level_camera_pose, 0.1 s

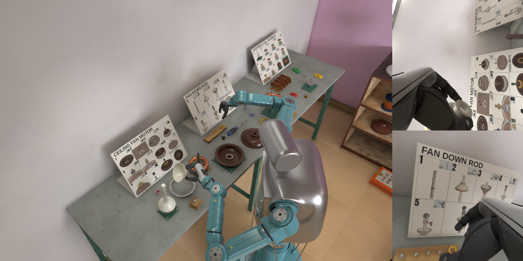R 115 1293 1459, -31 94 -13, -25 5 97, 31, tips 15 15 124, 15 78 126, 6 44 75. L -95 1239 958, -82 50 28, 2 52 -86, 17, tips 15 -24 124, 15 -69 125, 6 -44 63. Base. Camera 1488, -3 70 71, 100 4 0
R529823615469594487475505597031t500500500i500500500m500500500 L476810490418550528502552414017t500500500i500500500m500500500 B500500500

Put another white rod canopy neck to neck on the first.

L468806485406530519493538408002t502482496i502517495
